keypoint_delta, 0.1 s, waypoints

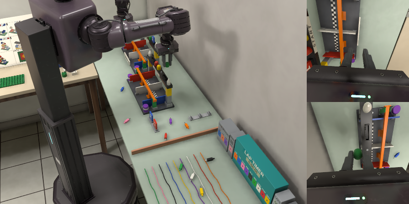R 45 973 1475, 0 100 0, -94 0 -33, 22. L -206 992 1851, 0 100 0, -95 0 -32, 25. Base. Camera 1963, -2 64 77, 100 3 0

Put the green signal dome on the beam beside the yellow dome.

R481485500488500496508500504 L500500501501499499500499500 B501500500
